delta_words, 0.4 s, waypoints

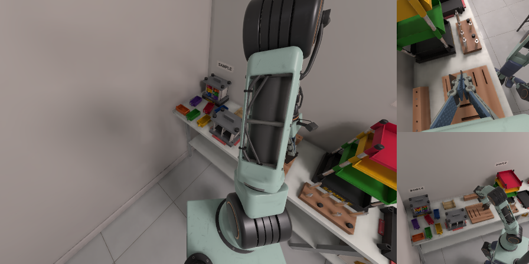R 434 535 316, 39 86 -33, -69 4 -72, 1. Base. Camera 647, 0 78 63, 100 0 0

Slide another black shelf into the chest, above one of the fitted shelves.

R left 153 up 15 away 3 tipaway 15 tipright 14 close 1 B500500500
